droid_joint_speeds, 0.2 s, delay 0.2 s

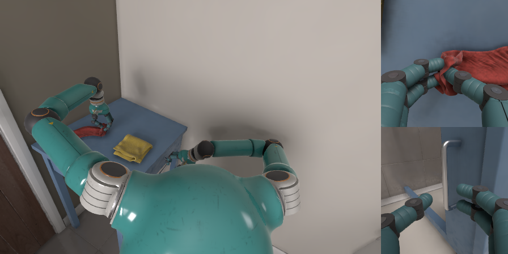R joints 87 49 -73 127 46 -62 44, 424 34 781, 30 49 -82, 43 70 57, 30, tips 0 -24 146, 12 23 146, -12 23 147. L joints 95 76 -66 71 -82 87 105, 593 394 853, 0 -9 -100, 4 99 -9, 0, tips 0 7 142, 12 -8 145, -12 -10 145. Torso joints 387. Base. Camera -223 123 1530, 78 -16 -60, -8 -98 16

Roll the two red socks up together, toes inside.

[0.00, 0.00, 0.00, 0.00, 0.00, 0.00, 0.00, 0.76, 0.000, 0.000, 0.000, 0.000, 0.000, 0.000, 0.000, 0.000, 0.000, -0.16, -0.07, 0.12, -0.64, 0.31, 0.06, -0.63, 1.00, 0.000, 0.000, 0.000, 0.000, 0.000, 0.000, 0.000, 0.005, -0.002, 0.000, 0.000, 0.000, 0.00]
